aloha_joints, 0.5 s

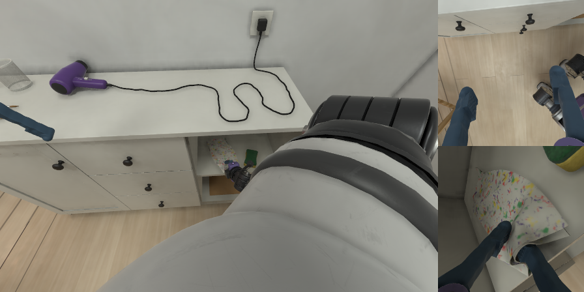R joints -21 2 14 84 -43 -15 147, 366 -441 457, 71 -41 -57, -50 28 -82, 2. L joints 99 18 -84 82 -87 92 -151, 543 49 946, 11 -8 -99, -57 -82 0, 100. Torso joints 111. Camera 90 -57 1194, 41 -47 -78, -75 -66 0
[1.720, 0.314, -1.468, 1.425, -1.518, 1.614, -2.627, 1.00, -0.370, 0.030, 0.250, 1.469, -0.757, -0.259, 2.570, 0.02, 0.111]

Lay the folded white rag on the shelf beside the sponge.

[1.720, 0.314, -1.468, 1.424, -1.518, 1.614, -2.627, 1.00, -0.370, 0.036, 0.241, 1.464, -0.751, -0.265, 2.576, 0.04, 0.111]
